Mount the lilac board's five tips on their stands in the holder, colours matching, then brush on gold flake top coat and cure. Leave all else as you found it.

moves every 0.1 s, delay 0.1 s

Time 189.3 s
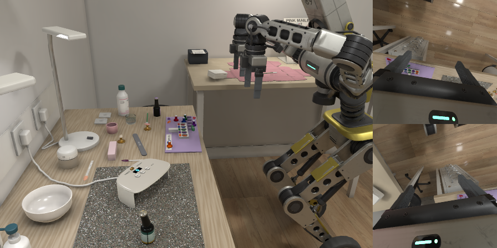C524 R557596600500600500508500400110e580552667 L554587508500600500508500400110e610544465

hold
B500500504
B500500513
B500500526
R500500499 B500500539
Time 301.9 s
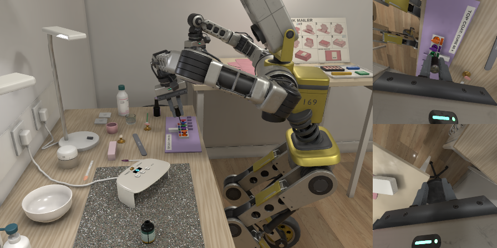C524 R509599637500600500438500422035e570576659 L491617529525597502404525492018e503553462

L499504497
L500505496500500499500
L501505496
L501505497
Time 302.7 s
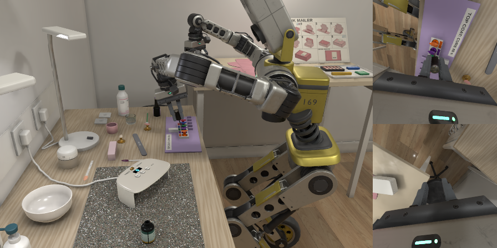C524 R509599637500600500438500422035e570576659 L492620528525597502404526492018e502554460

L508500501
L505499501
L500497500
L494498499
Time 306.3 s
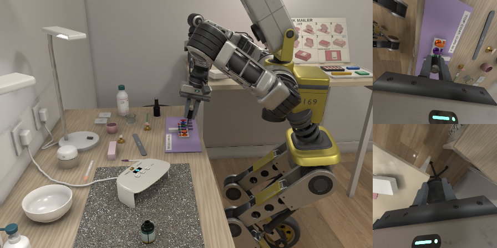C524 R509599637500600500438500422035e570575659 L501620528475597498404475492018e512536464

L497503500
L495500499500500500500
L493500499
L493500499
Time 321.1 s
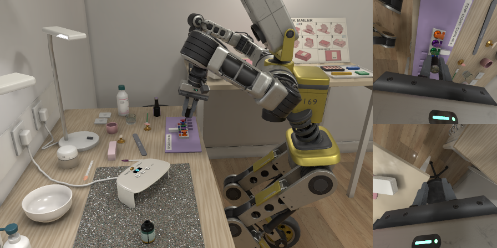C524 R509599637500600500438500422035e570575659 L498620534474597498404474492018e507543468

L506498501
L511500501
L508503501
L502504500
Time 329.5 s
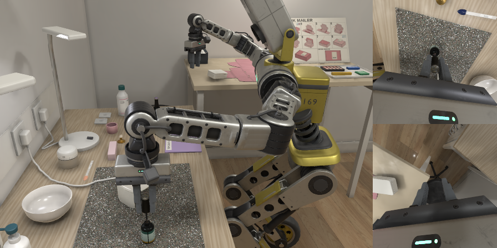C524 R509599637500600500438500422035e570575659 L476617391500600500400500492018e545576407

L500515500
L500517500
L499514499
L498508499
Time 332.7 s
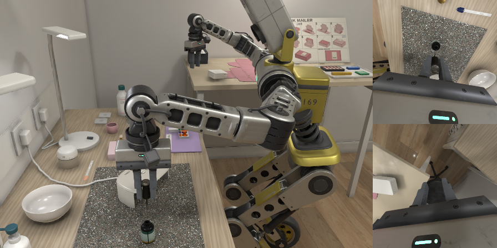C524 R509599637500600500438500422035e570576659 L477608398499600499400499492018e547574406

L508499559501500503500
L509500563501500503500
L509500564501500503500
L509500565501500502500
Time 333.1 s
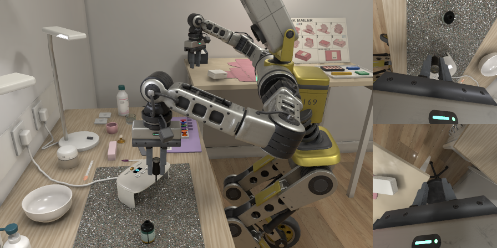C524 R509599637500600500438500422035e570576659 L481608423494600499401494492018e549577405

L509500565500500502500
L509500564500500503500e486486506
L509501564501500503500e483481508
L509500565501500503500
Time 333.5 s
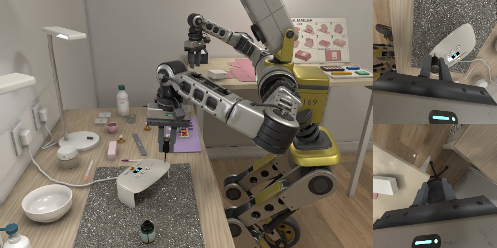C524 R509599637500600500438500422035e570575659 L485608450489599498401489492018e543571408

L509500565501500503500
L509500564501500503500
L509500564501500503500
L509500565500501503500e463470536
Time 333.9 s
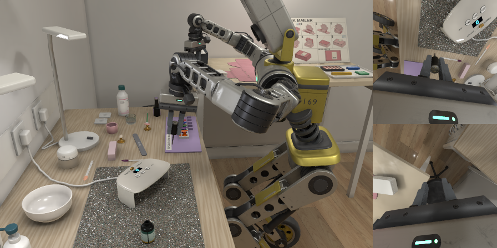C524 R509599637500600500438500422035e570575659 L489608477485599498402485492018e530561417

L510501566500501502500e463469543
L509500565501500503500e465472549
L509500565501500503500e468475554
L509500565501500503500e471478559
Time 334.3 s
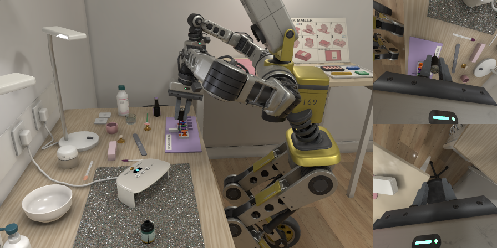C524 R509599637500600500438500422035e570575659 L494607508479598497402479492018e515549438

L509501565501500503500e476482563
L508501564501500503500e482486564
L508504560501500502500e488491562
L506513546500500502500
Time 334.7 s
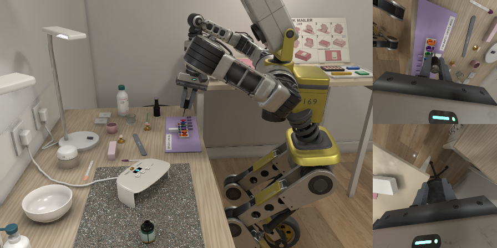C524 R509599637500600500438500422035e570575659 L499608534476597497403475492018e508542465

L504521530
L502522515
L500517505
L500509501
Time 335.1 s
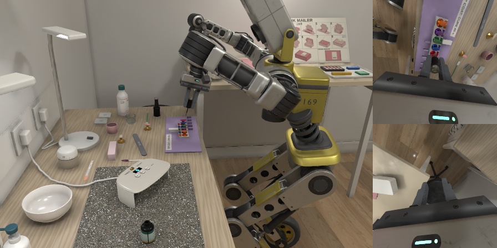C524 R509599637500600500438500422035e570575659 L500616542474597497404474492018e505545475

hold
hold
hold
hold
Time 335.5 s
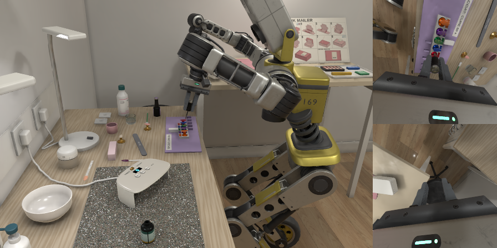C524 R509599637500600500438500422035e570575659 L500617542474597498404474492018e505545475

hold
hold
L500502498
L501503496
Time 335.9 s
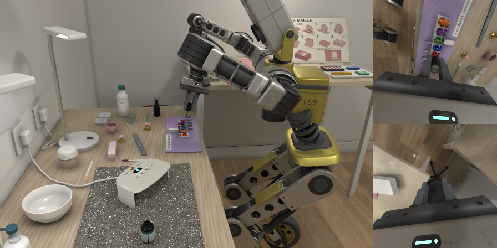C524 R509599637500600500438500422035e570575659 L500617542474597498404474492018e505545475

L501504496
L501505496
L500506497
L498505499
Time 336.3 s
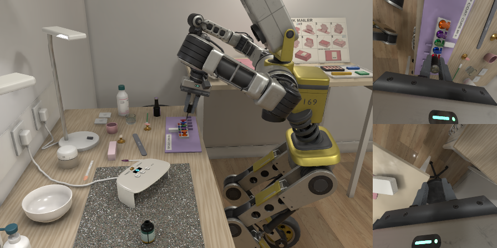C524 R509599637500600500438500422035e570575659 L500619541474597497404474492018e504546474

L496502500
L494500500
L492500499
L493500499
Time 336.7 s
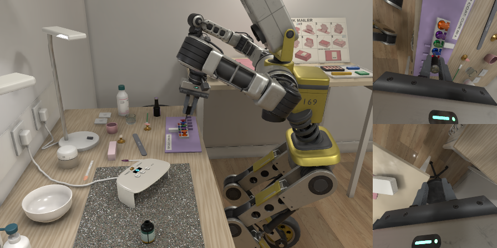C524 R509599637500600500438500422035e570575659 L498620540475597498404474492018e504547473

L497498499
L501497500
L507498501
L511501501
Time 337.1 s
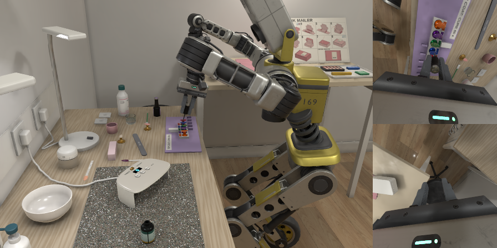C524 R509599637500600500438500422035e570575659 L497619540474597498404474492018e504547473

L507503501
L501503501
L497502500
L494500499e501498498
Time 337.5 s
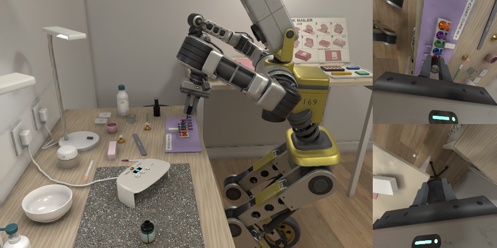C524 R509599637500600500438500422035e570575659 L500620541475597498404474492018e504547474

L492500499
L492500499
L496498499
L500497500
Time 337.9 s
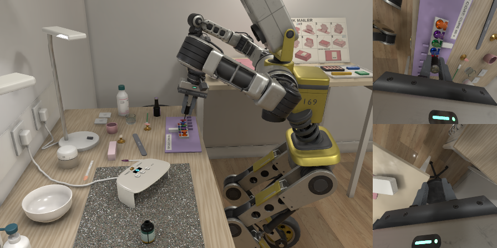C524 R509599637500600500438500422035e570575659 L497620540475597497404474492018e504547473

L507498501
L511501501
L507502501
L501503500
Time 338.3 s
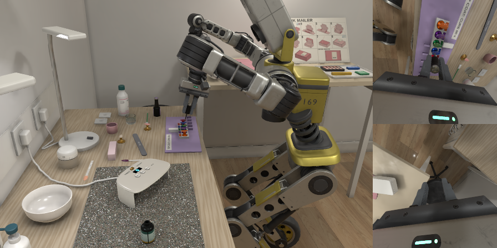C524 R509599637500600500438500422035e570575659 L500620541474597497404474492018e504546474

L497502500
L494500499
L492500499
L493500499
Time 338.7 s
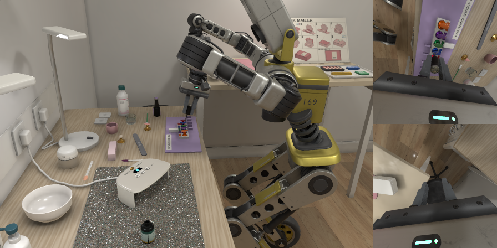C524 R509599637500600500438500422035e570575659 L498620540475597498404474492018e504547473

L496500500
hold
hold
hold
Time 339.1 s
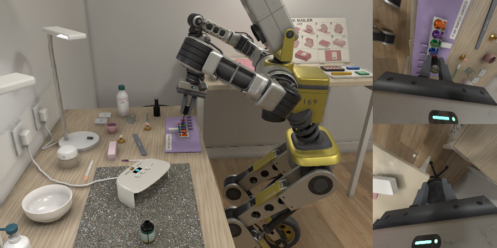C524 R509599637500600500438500422035e570575659 L497620540474597498404474492018e504547473

L499498500501500497500
L497496499501500494500
L494497499501500489500
L493499500502500485500
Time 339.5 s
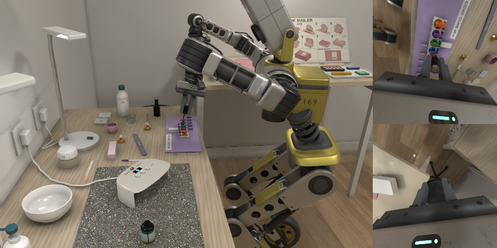C524 R509599637500600500438500422035e570575659 L495619540483599498402483492018e503549471

L492501499502500483500
L492501499502500483500
L492500500502500483500e495513499
L492500499501500484500
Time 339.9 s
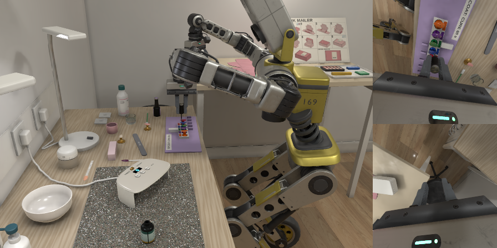C524 R509599637500600500438500422035e570575659 L492619540509600501401510492018e500556469

L493501499501500486500
L495501500501500489500
L498503500500500494500
L500504500
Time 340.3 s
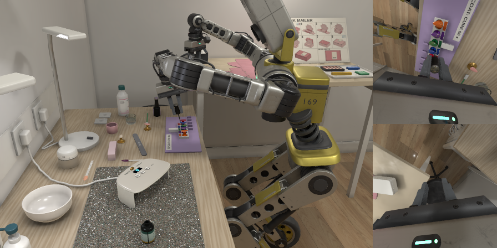C524 R509599637500600500438500422035e570575659 L490619540525597502404525492018e498561471

L503503500
L505500500
L506499501
L506499501
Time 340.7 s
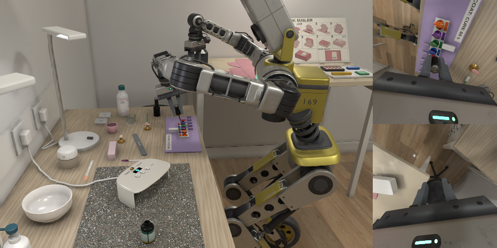C524 R509599637500600500438500422035e570575659 L491620540525597502404525492018e498561470

L503498500
L499497500
L494498500
L492501499
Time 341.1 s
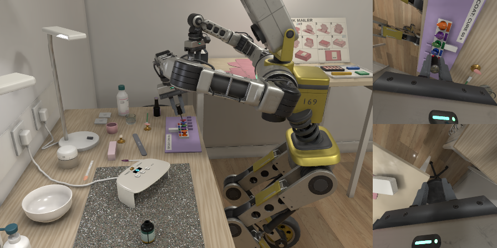C524 R509599637500600500438500422035e570575659 L492619540526597502404526492018e498561470

L494503499
L499504500
L503502501
L505500500
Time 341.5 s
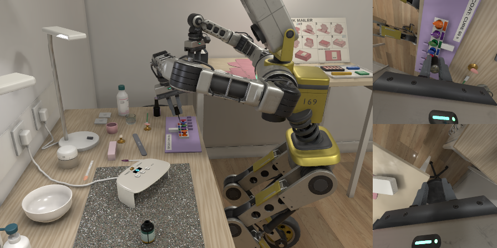C524 R509599637500600500438500422035e570575659 L490620540525597502404525492018e498562471

L506499500
L506499501
hold
L501500500
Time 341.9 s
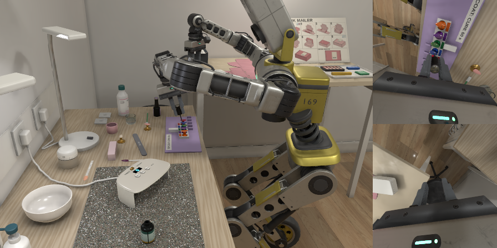C524 R509599637500600500438500422035e570575659 L492620540525597502404526492018e498561470

hold
hold
L500494500
L500486499
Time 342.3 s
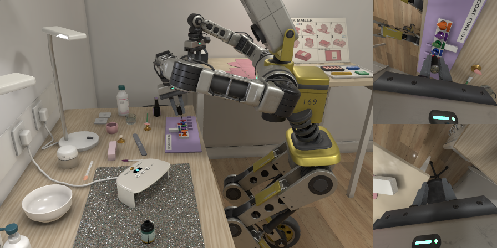C524 R509599637500600500438500422035e570575659 L492620540526597502404526492018e498561470

L499475494e505486494
L498469485e507484487
L497477466500500502500e510488469
L495489448500500503500e513496453
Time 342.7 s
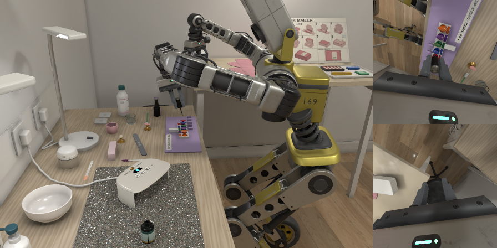C524 R509599637500600500438500422035e570575659 L492609535525597502403525492018e501556463

L494496438500500503500e517501447
L494499437499500502500e520506448
L494500437499501502500e523507452
L494500437499501503500e527508454
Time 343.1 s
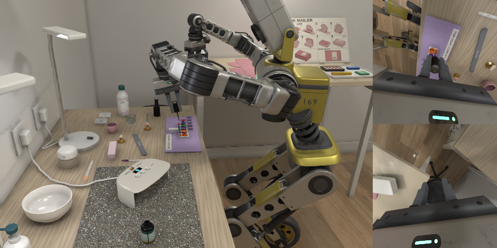C524 R509599637500600500438500422035e570575659 L489608509521598502403521492018e509558440

L494500437499500503500e529510457
L494501437499500503500e530513461
L493501437499500503500e531514465
L494500437499500503500e532514469
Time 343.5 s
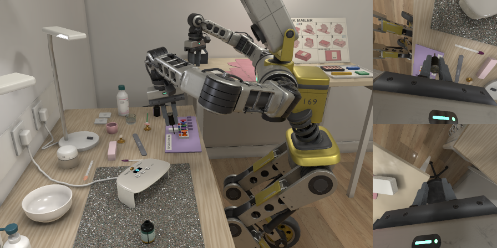C524 R509599637500600500438500422035e570575659 L486608482516599502402516492018e522563422

L494500437499500503500e532514473
L494500437499500504500
L493500436498500504500
L493500436498500503500
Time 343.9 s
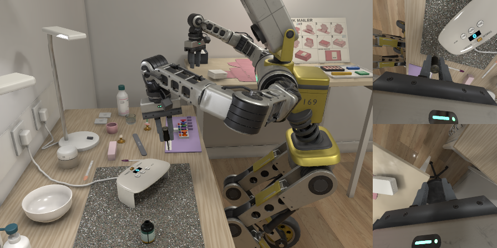C524 R509599637500600500438500422035e570576659 L483608454511599502401511492018e536570412

L493500437499500503500
L493500437499500503500
L493500437499500503500
L493500437499500503500
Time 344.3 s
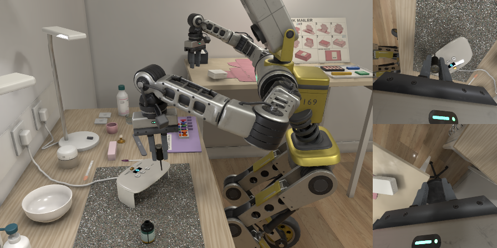C524 R509599637500600500438500422035e570576659 L480608424506600501400506492018e543574407

L493499437499500504500
L493500438499500504500e501497500
L493502445499500503500
L494504456498500503500
